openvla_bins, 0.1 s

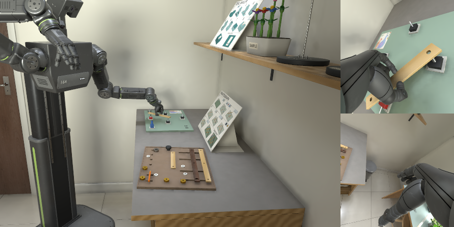R -345 -161 896, -3 95 30, 87 18 -47, 81, tips 13 -10 103, 18 89 104, 3 90 105, -11 90 102, -24 88 86. L -79 16 1934, -2 96 29, -53 24 -81, 10, tips 15 -24 91, 14 -56 92, 5 -37 53, -8 -36 47, -18 -35 43. Base. Camera 657, 3 -95 -30

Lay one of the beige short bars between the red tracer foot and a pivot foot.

128 128 128 128 128 128 255 128 128 128 128 128 128 128 128 128 128 128 128 128 128 128 128 129 128 128 128 128 0 128 128 128 128 128 128 128 128 128 128 128 128 128 128 128 128 128 128
